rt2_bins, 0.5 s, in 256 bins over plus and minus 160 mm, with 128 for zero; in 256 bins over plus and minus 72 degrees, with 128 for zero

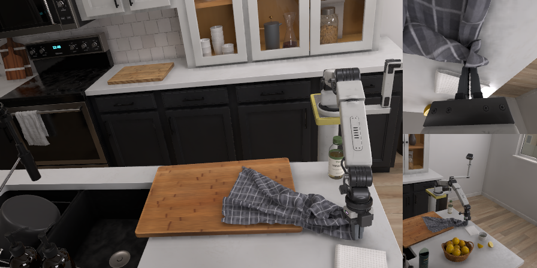R 745 -28 23, 17 0 -98, -34 94 -6, 3. Camera 1486 -233 819, -84 -23 -49, -17 97 -16

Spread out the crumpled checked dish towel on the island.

0 128 128 141 128 128 127 166
